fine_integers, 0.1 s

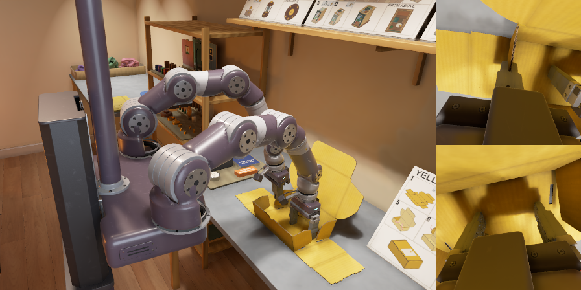R 542 -39 15, 1 0 -100, 5 -100 0, 84. L 540 111 61, 20 0 -98, 4 -100 0, 3. Base. Camera -145 -802 756, 39 83 -40, 91 -42 2
54206,-3867,1480,-31405,-786,-175,8440,54007,11109,6097,-31244,-613,-3207,275,0,0,0

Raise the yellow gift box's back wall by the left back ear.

53986,-4167,1047,-31536,-653,-164,4440,53520,11122,4841,-30869,-562,-4061,0,10,9,4
